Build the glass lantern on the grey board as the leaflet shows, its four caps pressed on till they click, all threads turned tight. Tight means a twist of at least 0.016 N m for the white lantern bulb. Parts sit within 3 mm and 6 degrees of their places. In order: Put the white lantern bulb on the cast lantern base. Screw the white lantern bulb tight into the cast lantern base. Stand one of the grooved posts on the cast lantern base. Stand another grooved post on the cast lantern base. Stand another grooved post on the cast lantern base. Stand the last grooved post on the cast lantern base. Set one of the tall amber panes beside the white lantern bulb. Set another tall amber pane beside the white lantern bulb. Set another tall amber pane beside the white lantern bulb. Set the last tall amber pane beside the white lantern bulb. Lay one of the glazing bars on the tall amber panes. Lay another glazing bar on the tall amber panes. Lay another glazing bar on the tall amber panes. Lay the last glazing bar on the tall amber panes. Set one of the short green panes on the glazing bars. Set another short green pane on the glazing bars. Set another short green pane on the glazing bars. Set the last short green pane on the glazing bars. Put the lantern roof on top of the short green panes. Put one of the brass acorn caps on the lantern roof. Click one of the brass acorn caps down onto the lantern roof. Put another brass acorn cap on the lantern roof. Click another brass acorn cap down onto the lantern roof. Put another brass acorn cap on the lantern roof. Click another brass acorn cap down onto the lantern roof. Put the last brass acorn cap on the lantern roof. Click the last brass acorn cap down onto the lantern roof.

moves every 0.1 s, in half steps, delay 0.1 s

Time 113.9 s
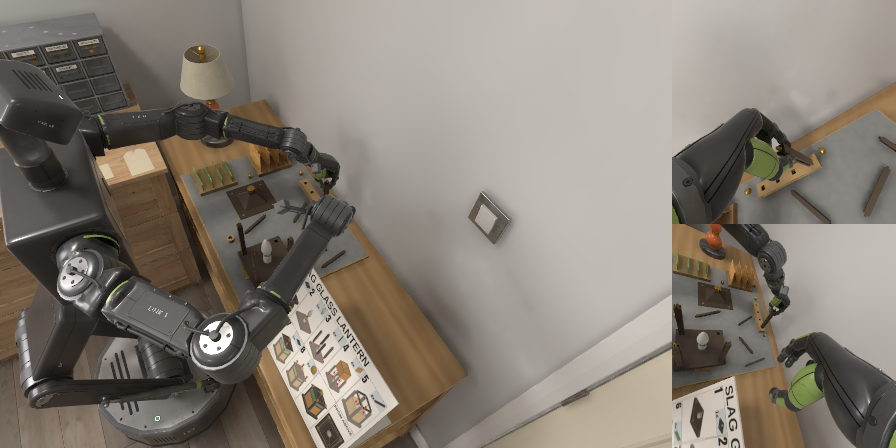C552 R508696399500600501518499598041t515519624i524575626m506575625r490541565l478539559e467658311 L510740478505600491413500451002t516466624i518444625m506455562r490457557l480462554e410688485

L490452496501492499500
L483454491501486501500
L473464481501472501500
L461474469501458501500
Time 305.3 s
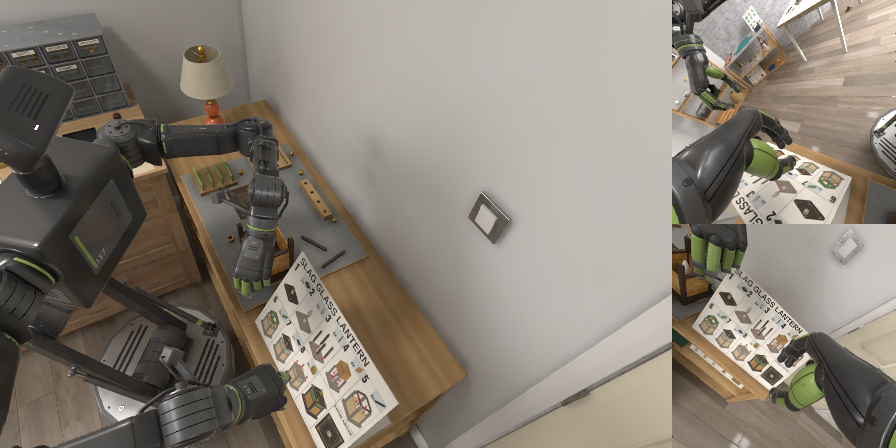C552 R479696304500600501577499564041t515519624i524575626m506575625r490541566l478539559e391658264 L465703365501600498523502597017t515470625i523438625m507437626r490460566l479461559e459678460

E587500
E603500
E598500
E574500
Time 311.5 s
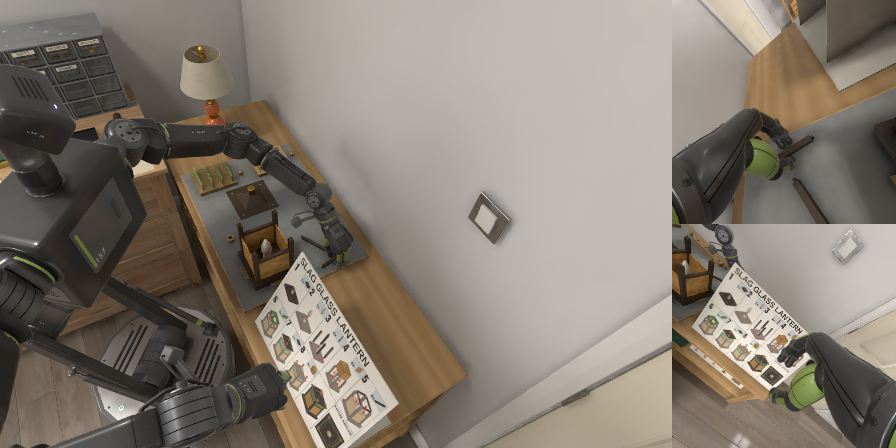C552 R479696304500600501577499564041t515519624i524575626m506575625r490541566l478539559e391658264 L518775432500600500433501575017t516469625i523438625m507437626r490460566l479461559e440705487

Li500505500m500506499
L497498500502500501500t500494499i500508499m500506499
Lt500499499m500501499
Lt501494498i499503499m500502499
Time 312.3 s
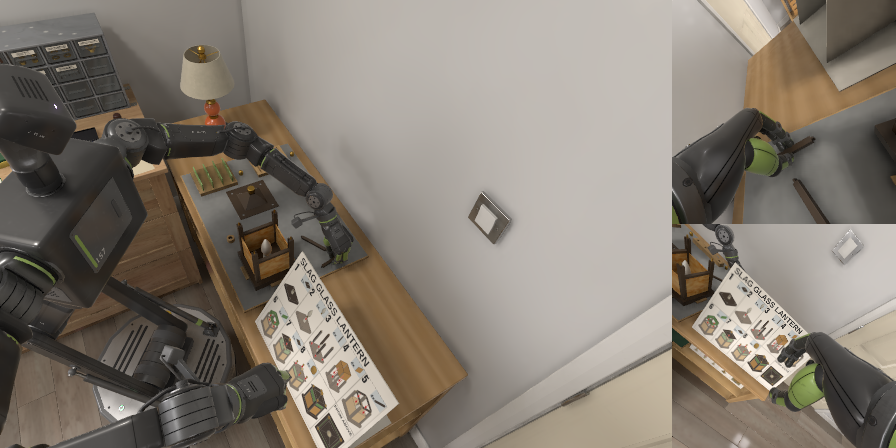C552 R479696304500600501577499564041t515519624i524575626m506575625r490541566l478539559e391658264 L518775432500600500433500575005t515463624i524443626m507442625r490460565l479461558e441705487

Li498513495r500500497l501500498
Ll500500498
Lr500500497l500500498
hold
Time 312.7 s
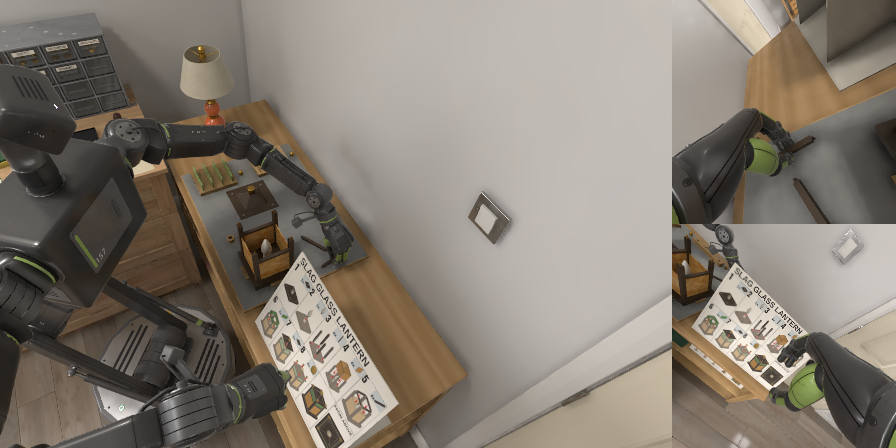C552 R479696304500600501577499564041t515519624i524575626m506575625r490541566l478539559e391658264 L518775432500600500433500575004t515462624i524443625m507443625r490460562l479460555e441705487

Lr500500497l500499498
hold
hold
Lt504476490r499499499l500499498
hold
hold
Lr500499499l501502502
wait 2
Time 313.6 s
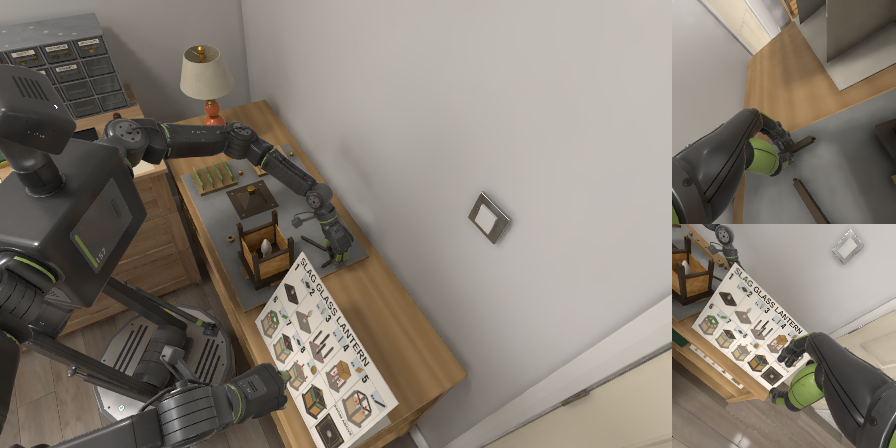C552 R479696304500600501577499564041t515519624i524575626m506575625r490541566l478539559e391658263 L518775432500600500433500575004t515462624i525444625m507443625r490459557l478459551e441705487

Lt503476490l501502502
hold
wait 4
L497482500
L497462500
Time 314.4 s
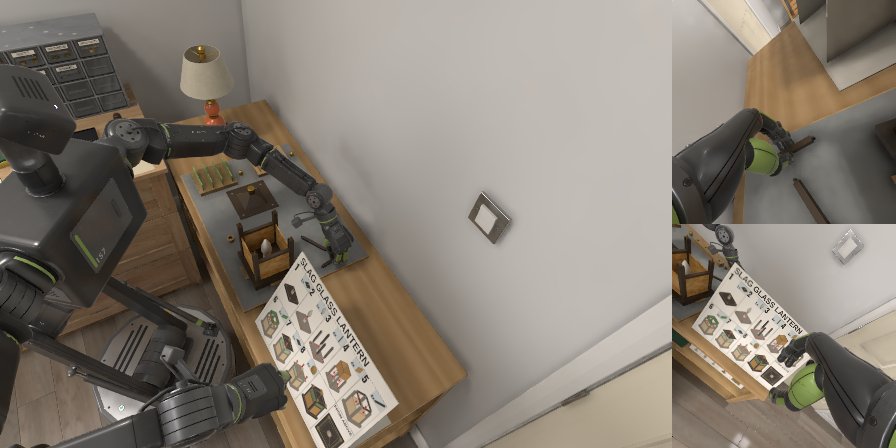C552 R479696304500600501577499564041t515519624i524575626m506575625r490541566l478539559e391658263 L518775432500600500433500575004t515462624i525444625m507443625r490459557l479462554e441705487

L496432502498496499500
L490408500498490499500
L480394502500480500500
L469392501500472500500
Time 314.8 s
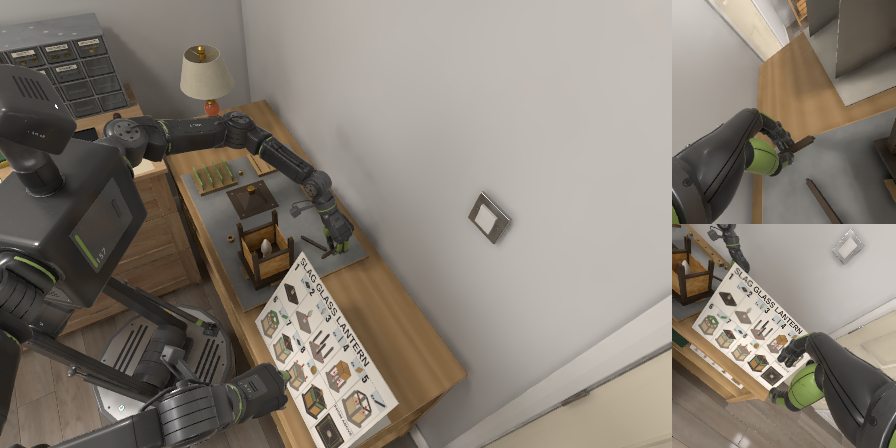C552 R479696304500600501577499564041t515519624i524575626m506575625r490541566l478539559e391658263 L517762432501600500431501572004t515462624i525444625m507443626r490459557l479462554e439699492

L457396499500460500500e480450538
L444404499499448502500e480460532
L432414499500434503500e480478525
L422424499499422502500e491486511
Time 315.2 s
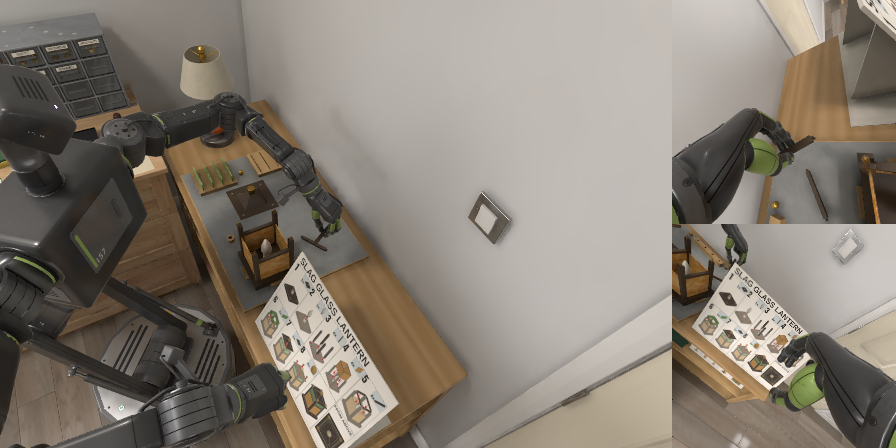C552 R479696304500600501577499564041t515519624i524575626m506575625r490541566l478539559e391658264 L506737432500600500410500543004t515462624i525444625m507443626r490459557l479462554e434689501

L414442499500414500500e507488498
L410458498500410500500
L411476496499412502500
L420494498500422503500e542504457
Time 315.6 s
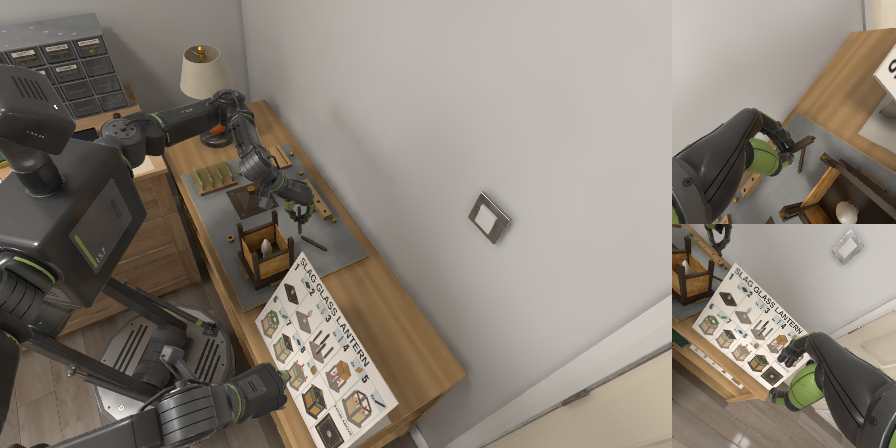C552 R479696304500600501577499564041t515519624i524575626m506575625r490541566l478539559e391658264 L487726432501600499402501479004t515462624i525444625m507443626r490459557l479462554e435687501

L443508498502446504500e533494468
L467514500502470504500e520490481
L484512500502486504500e511494489
hold
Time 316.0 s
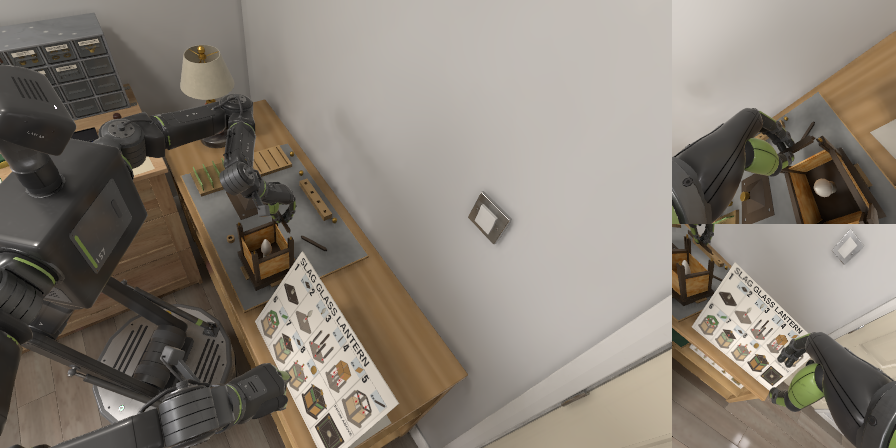C552 R479696304500600501577499564041t515519624i524575626m506575625r490541566l478539559e391658264 L477728432500600499415500447004t515462624i525444625m507443626r490459557l479462554e441686495

hold
hold
hold
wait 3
L500506500501502498500
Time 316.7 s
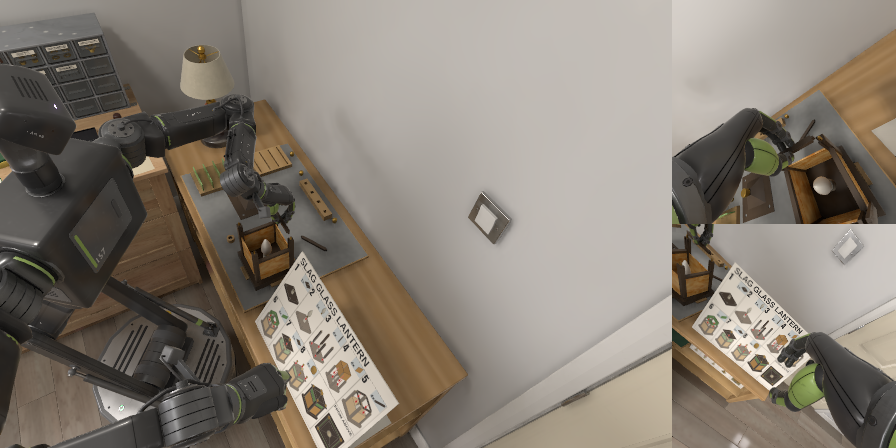C552 R479696304500600501577499564041t515519624i524575626m506575625r490541566l478539559e391658264 L476728432499600500416499446004t515462624i525444625m507443626r490459557l479462554e441686494

L500512500e501498498
L500514500503500500500e504494498
L499512502e504490498
L499510502
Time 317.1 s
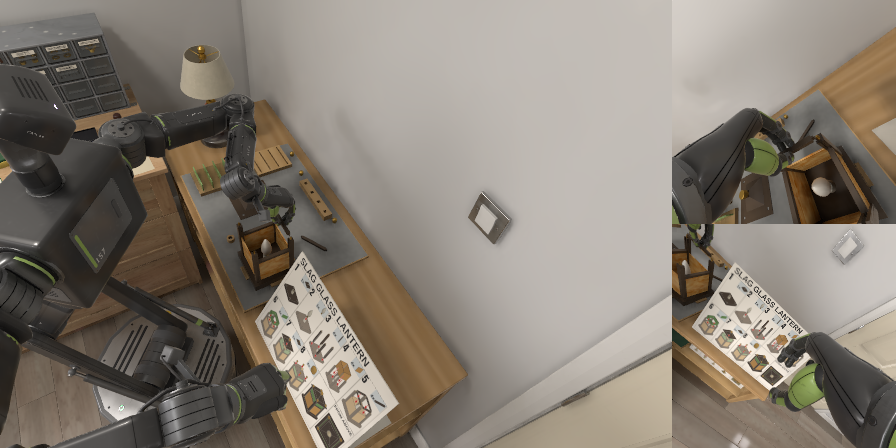C552 R479696304500600501577499564041t515519624i524575626m506575625r490541566l478539559e391658264 L477730432500600501415500447004t515462624i525444625m507443626r490459557l479462554e442685494

L499508504
L501508506
L501506506
L500504503
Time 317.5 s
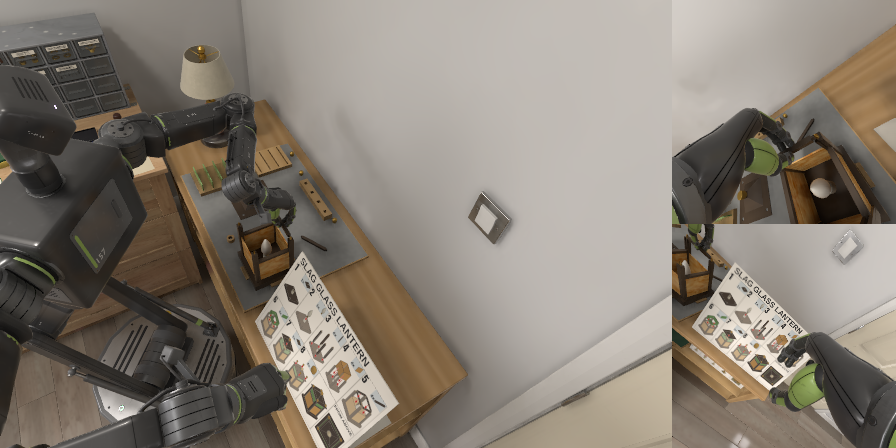C552 R479696304500600501577499564041t515519624i524575626m506575625r490541566l478539559e391658264 L477733433500600501415500447004t515462624i525444625m507443626r490459557l479462554e442685494

L500502500
L498500496
L495500496
L493502499
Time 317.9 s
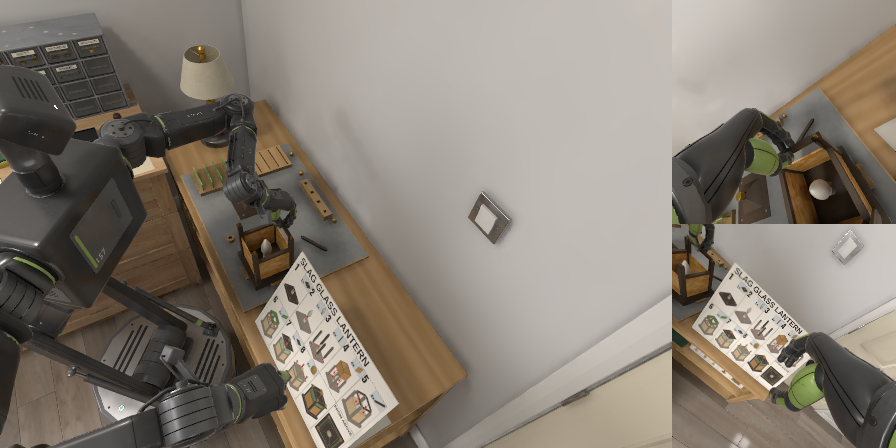C552 R479696304500600501577499564041t515519624i524575626m506575625r490541566l478539559e391658264 L478734432500600501415500447004t515462624i525444625m507443626r490459557l479462554e442686494

L493502502
L496502505
L500502503
hold
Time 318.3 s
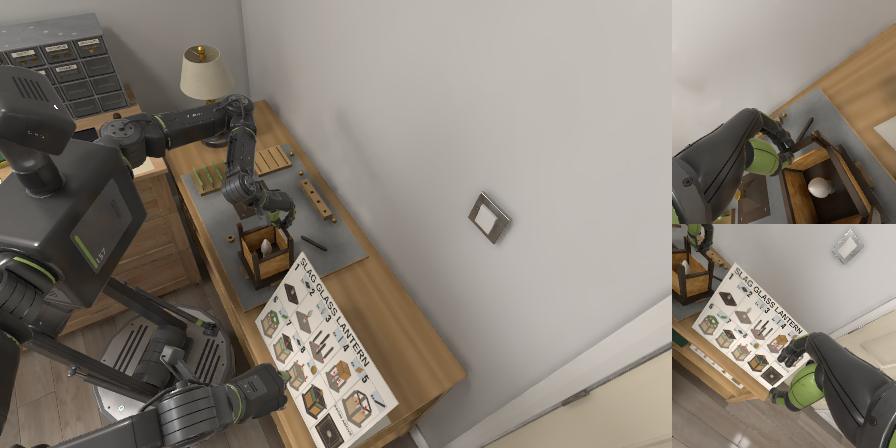C552 R479696304500600501577499564041t515519624i524575626m506575625r490541566l478539559e391658264 L477735433500600501415500447004t515462624i525444625m507443626r490459557l479462554e441686494

hold
hold
Re503492500 L500504503
L500512503
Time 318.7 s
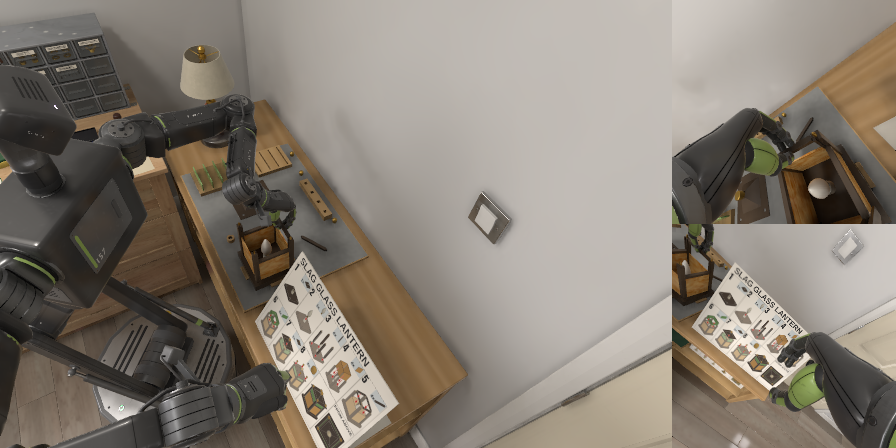C552 R479696304500600501577499564041t515519624i524575626m506575625r490541566l478539559e391658264 L477735433500600501415500447004t515462624i525444625m507443626r490459557l479462554e441686494

L499518502
L496522499500502500500
L496518499
L494518498
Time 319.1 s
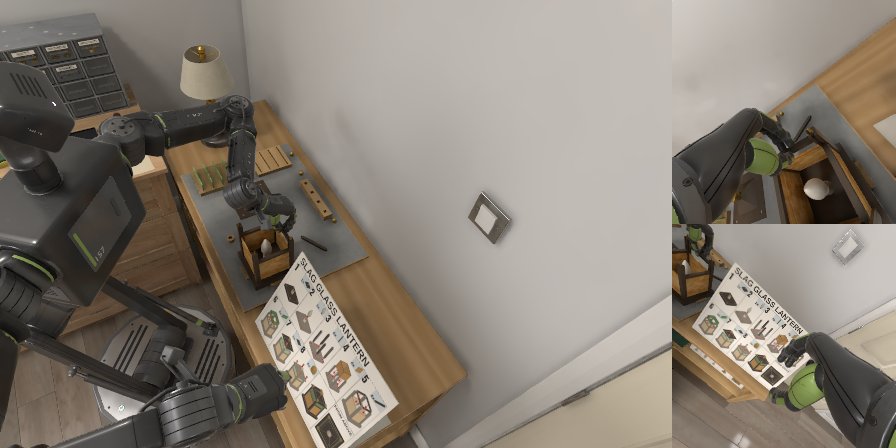C552 R479696304500600501577499564041t515519624i524575626m506575625r490541566l478539559e391658263 L477739433500600501415500447004t515462624i525444625m507443626r490459557l479462554e441687494

L497518500
L500518503
L500514503
L499510502
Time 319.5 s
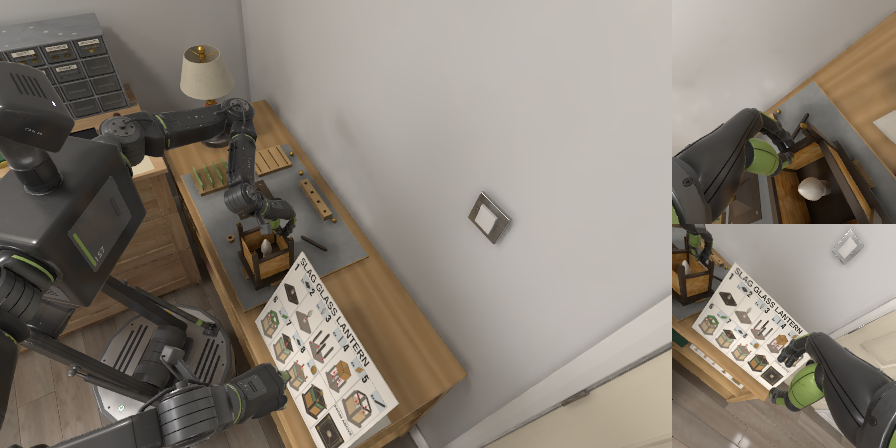C552 R479696304500600501577499564041t515519624i524575626m506575625r490541566l478539559e391658263 L477743432500600501415500447004t515462624i525444625m507443626r490459557l479462554e441689494

L497508500
L498506499
hold
hold
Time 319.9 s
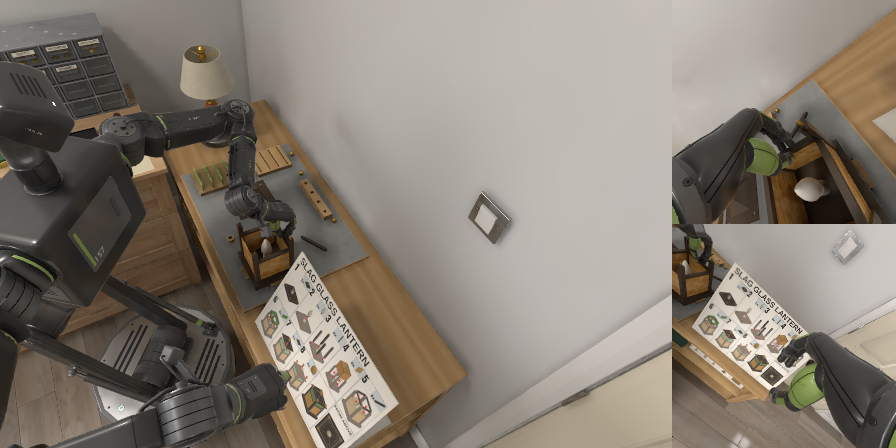C552 R479696304500600501577499564041t515519624i524575626m506575625r490541566l478539559e391658263 L477746432500600501415500447004t515462624i525444625m507443626r490459557l479462554e440690494

L499498502
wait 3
Lt501488496i498506498m499507497
Lt499500500i500501500m500501500
Lt500502500i500498500m500498500
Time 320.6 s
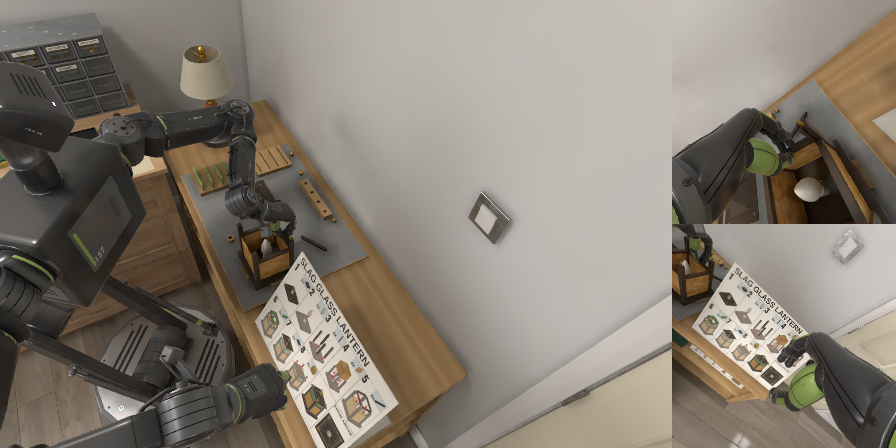C552 R479696304500600501577499564041t515519624i524575626m506575625r490541566l478539559e391658263 L477746432500600501415500447005t515463624i524443626m507442626r490459557l479462554e440690494

L497498500t500504500i500496500m500496500
Lt500505499i500494499m500494499r500501502l500500501
Lr500501504l500500502
Li499497500m499498500l500499504
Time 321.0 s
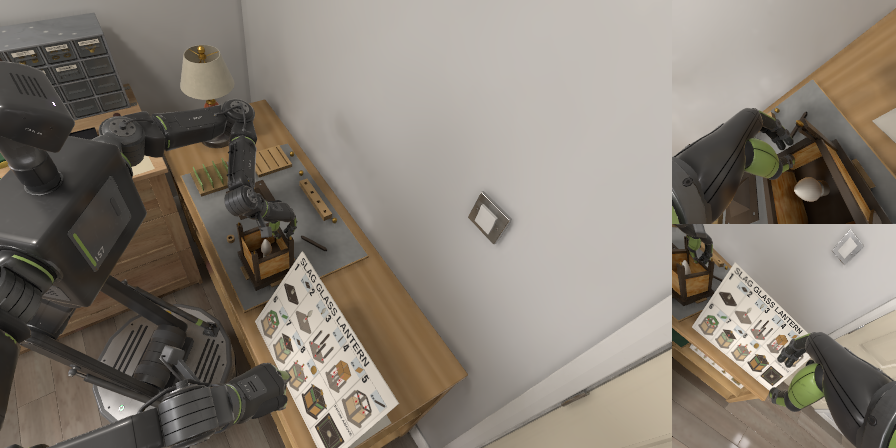C552 R479696304500600501577499564041t515519624i524575626m506575625r490541566l478539559e391658263 L477746432500600501415500447015t515468624i524439625m507438625r490459558l479462555e440690494

Li499499500r500500506
Ll500499503
Li500501500m500501500r500500504
hold
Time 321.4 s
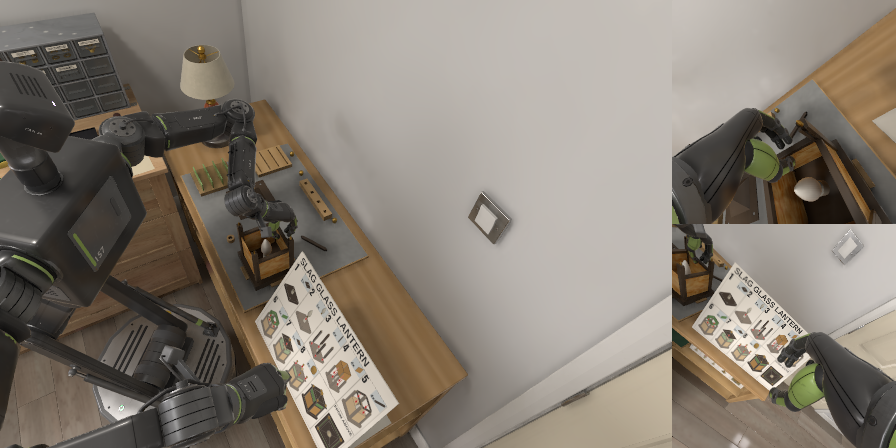C552 R479696304500600501577499564041t515519624i524575626m506575625r490541566l478539559e391658263 L477746432500600501415500447018t514470624i524437625m506437626r490460564l479461559e440690494

hold
L499482502t501501501i500499500m500499500r500500501
L499466502500502500500
L505462504500514500500
L512466507500532500500
